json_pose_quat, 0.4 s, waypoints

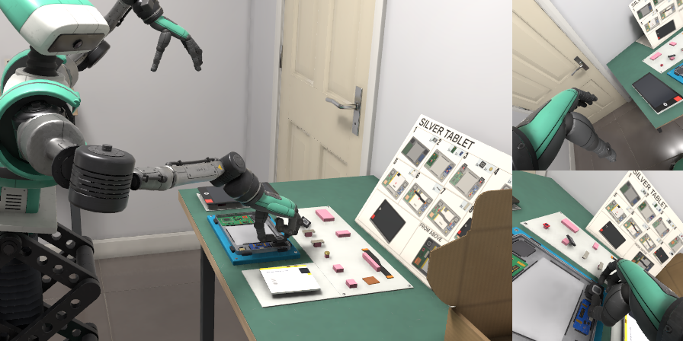R 535 -292 876, 14 -1 -99, 99 1 14, 11, tips 17 28 107, 17 65 108, 6 45 64, -10 41 58, -21 41 53. L 401 207 1166, 0 0 -100, -100 0 0, 96, tips 15 12 123, 21 -106 124, 4 -106 125, -13 -107 122, -28 -104 102. Base. Camera 83 -1512 1494, 29 90 -33, 96 -29 3
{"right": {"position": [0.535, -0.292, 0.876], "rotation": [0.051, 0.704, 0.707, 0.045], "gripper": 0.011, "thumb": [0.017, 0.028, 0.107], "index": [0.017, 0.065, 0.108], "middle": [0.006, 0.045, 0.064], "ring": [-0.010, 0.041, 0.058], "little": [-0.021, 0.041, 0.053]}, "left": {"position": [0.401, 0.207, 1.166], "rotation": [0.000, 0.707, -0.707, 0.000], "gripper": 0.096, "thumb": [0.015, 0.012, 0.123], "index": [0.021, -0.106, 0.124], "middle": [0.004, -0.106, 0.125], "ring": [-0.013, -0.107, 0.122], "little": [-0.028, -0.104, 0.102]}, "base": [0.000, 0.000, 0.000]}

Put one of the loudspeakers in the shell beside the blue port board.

{"right": {"position": [0.534, -0.292, 0.873], "rotation": [0.027, 0.705, 0.705, 0.073], "gripper": 0.000, "thumb": [0.017, 0.032, 0.105], "index": [0.018, 0.061, 0.106], "ring": [-0.011, 0.042, 0.057]}, "left": {"position": [0.400, 0.208, 1.166]}}
